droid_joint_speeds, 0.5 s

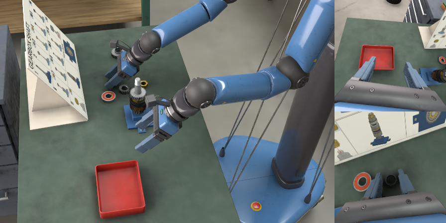R joints -15 20 52 -26 -35 -142, 661 -119 20, 66 -8 -74, -12 -99 -1, 42. L joints 17 8 99 19 -69 152, 614 309 188, 66 -11 -74, -17 -99 0, 74. Torso joints 845. Base. Camera 740 1128 1155, -16 -67 -72, -98 21 3

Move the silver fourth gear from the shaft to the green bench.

[0.00, -0.09, 0.28, 0.10, -0.18, -0.13, 0.26, 0.00, 0.00, 0.01, 0.00, 0.00, 0.00, 0.21, 0.000, 0.000, 0.000, 0.000]
